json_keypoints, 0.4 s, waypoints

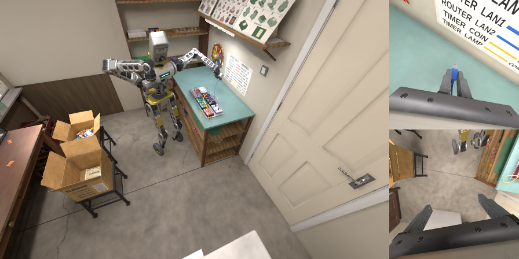R 370 -283 1263, 0 0 -100, 0 100 0, 110. L 210 743 937, 3 58 -82, 100 -4 0, 14. Base. Camera 1193 -726 1882, -47 49 -73, 71 71 2
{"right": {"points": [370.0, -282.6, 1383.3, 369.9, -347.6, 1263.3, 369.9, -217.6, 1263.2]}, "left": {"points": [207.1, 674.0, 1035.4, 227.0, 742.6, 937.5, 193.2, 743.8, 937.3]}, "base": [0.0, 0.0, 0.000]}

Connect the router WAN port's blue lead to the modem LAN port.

{"right": {"points": [370.2, -282.6, 1383.1, 370.3, -347.6, 1263.1, 370.2, -217.6, 1263.1]}, "left": {"points": [187.7, 638.4, 1099.4, 201.1, 652.3, 980.6, 181.4, 655.8, 980.4]}}
